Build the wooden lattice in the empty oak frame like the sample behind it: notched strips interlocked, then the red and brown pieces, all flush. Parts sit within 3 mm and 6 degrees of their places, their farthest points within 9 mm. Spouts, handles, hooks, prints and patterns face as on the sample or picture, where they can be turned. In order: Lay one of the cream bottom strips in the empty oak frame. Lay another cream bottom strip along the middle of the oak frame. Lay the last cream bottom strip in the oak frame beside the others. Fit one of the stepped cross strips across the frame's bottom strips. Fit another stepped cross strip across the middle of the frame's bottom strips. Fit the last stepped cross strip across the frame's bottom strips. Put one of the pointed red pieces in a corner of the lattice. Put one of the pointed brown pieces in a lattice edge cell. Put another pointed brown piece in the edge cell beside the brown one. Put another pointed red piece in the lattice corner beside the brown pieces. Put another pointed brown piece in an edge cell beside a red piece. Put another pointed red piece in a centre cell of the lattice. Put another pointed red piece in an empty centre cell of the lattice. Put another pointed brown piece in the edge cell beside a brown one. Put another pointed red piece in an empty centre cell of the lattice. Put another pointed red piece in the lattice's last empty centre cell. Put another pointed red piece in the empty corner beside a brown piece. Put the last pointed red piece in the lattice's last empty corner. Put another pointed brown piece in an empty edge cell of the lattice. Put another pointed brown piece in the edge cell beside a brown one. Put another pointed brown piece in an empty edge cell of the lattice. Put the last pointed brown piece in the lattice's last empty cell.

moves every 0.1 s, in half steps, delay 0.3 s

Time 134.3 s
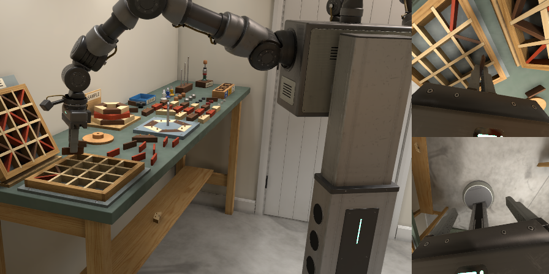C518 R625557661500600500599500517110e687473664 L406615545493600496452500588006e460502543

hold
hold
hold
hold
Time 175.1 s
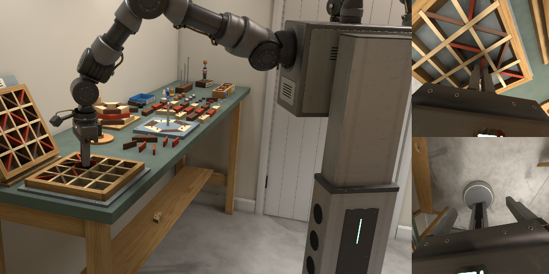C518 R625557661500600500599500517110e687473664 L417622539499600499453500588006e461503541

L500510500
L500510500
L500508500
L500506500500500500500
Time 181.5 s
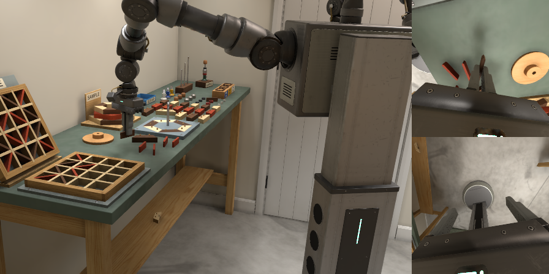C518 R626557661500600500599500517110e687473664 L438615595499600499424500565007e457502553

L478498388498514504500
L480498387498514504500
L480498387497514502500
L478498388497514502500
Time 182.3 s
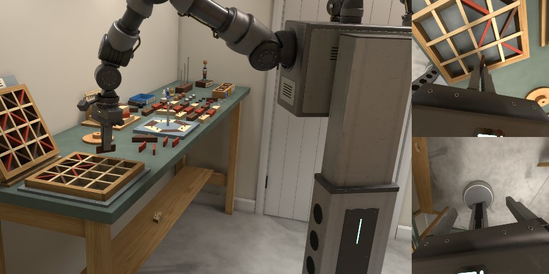C518 R626557661500600500599500517110e687473664 L429614549496600497439500579006e467492539

L480500396497514502500
L483504411497514502500
L486510430497510502500
L491518456
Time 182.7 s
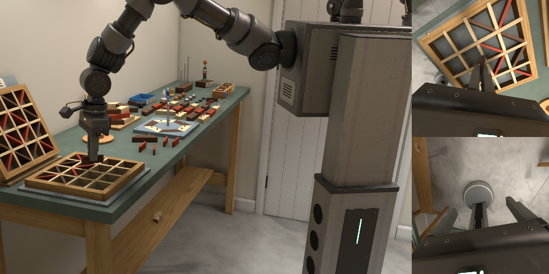C518 R626557661500600500599500517110e687473664 L425613526494600497447499585006e469493532

L495522474
L498520489
L500512496
hold
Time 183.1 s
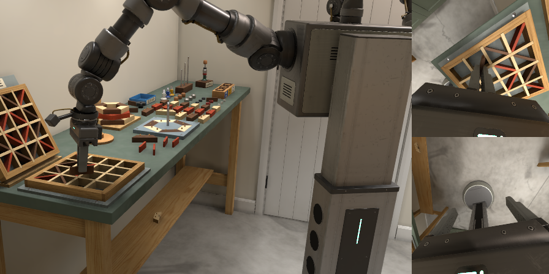C518 R625557661500600500599500517110e687473664 L422615511493600496453500588006e469498528

hold
hold
L500502500
L500506500
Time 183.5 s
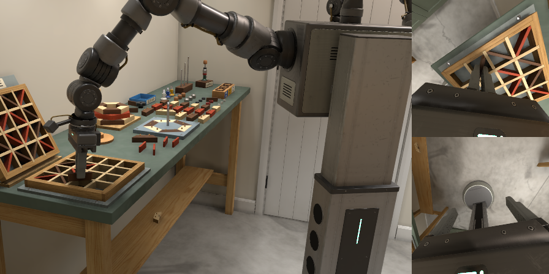C518 R625557661500600500599500517110e687473664 L422618509493600496453500588006e468500528

L501510502500502500500
L504510502
L507508503502500499500
L504508502504500495500
L500508500505500492500
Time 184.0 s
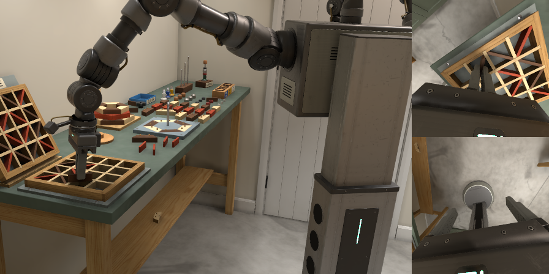C518 R625557661500600500599500517110e687473664 L422619509492600496453500588006e468501528

L500512500503500491500
L500512500503500493500
L500512500502500496500
L500514500501500497500
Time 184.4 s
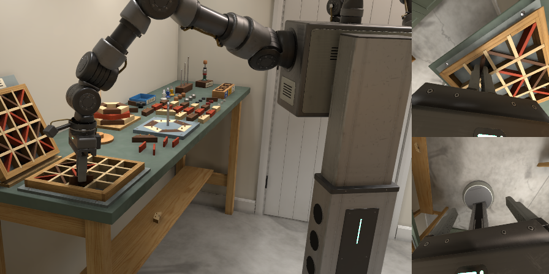C518 R626557661500600500599500517110e687473664 L422621510495600498454500589006e467503527

L500516500501500497500
L500516500501500497500
L500516500
L500514500
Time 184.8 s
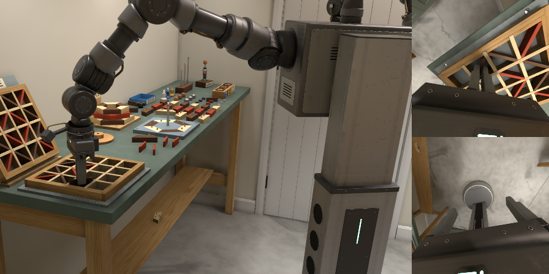C518 R626557661500600500599500517110e687473664 L422623510499600499454500589006e466506528

L500510500
hold
hold
L499502498
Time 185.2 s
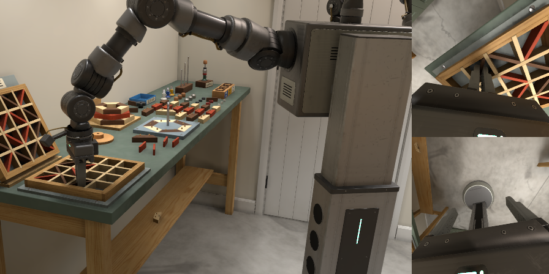C518 R626557661500600500599500517110e687473664 L422625510500600500454500589006e465508528

hold
hold
hold
hold
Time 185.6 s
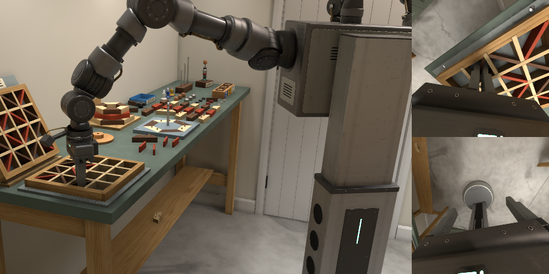C518 R626557661500600500599500517110e687473664 L422625510500600500454500589006e465508528

L500500500
hold
hold
hold
L500500500500500500510
L500500500500500500509
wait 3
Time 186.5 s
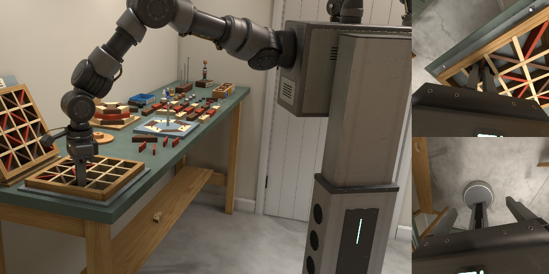C518 R625557661500600500599500517110e687473664 L422625510500600500454500589016e465508528

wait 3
L500490500
L501466502
L509450513500508500500
L522454541500528500500
L533472569500548500503
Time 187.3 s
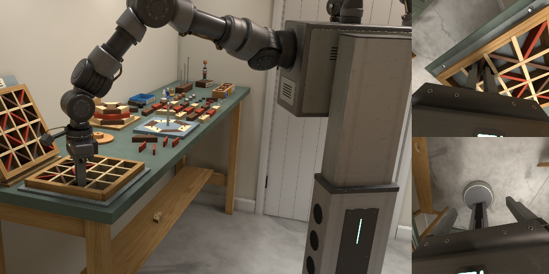C518 R625557661500600500599500517110e687473664 L422624510500600500454500589015e465508528

L541488590500560500500
L545498599502564499500
L548502600502568499500
L547500598500566500500
